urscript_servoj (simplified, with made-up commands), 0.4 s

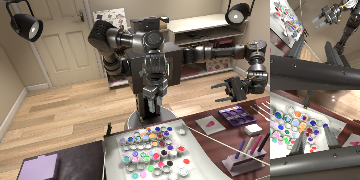R joints 144 13 -125 91 -70 52 128, 509 -159 149, 0 1 -100, -55 84 1, 46. L joints 110 51 -120 103 24 42 147, 535 126 158, -3 -100 0, -71 2 71, 53. Torso joints 402. Base. Camera 1029 -355 623, -81 17 -57, 26 96 -8
right: servoj([2.5143, 0.2266, -2.1837, 1.5964, -1.2187, 0.9045, 2.2354])
right: rq_move(149)
left: servoj([1.9130, 0.8905, -2.0900, 1.7917, 0.4241, 0.7271, 2.5590])
left: rq_move(133)
set_torso([0.402])
set_base([0.000, 0.000, 0.0000])

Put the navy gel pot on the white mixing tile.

right: servoj([2.4808, 0.1883, -2.2272, 1.5056, -1.2206, 0.9142, 2.1718])
right: rq_move(178)
left: servoj([1.9016, 0.8792, -2.0827, 1.7728, 0.4254, 0.7274, 2.5605])
left: rq_move(166)
set_base([0.000, 0.000, 0.0003])
